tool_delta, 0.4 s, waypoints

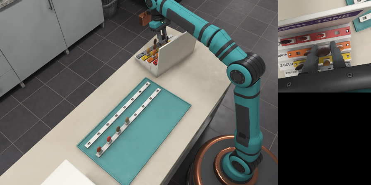R 135 883 994, 23 94 -25, -74 -1 -68, 25. Base. Camera 1096, 0 81 58, 100 0 0

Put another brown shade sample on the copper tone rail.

R490401517499501504492 B500500500
